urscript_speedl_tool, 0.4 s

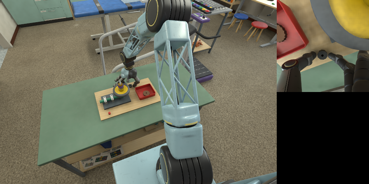R -67 797 743, 0 100 1, -99 0 10, 37, tips 0 -33 175, 30 118 163, 0 28 177, -30 119 162. Base. Head -20 50. Camera 1629, 0 77 64, 100 0 0

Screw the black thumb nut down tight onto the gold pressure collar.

speedl(in_tool([0.000, 0.000, 0.000, 0.00, 0.00, 0.00]), a=5)
rq_move(172)
set_thumb([0.000, -0.004, 0.000])
set_index([0.000, -0.009, 0.007])
set_middle([0.000, 0.005, 0.000])
set_ring([0.000, 0.002, 0.002])
set_base([0.000, 0.000, 0.000])
set_head([0.00, 0.00])
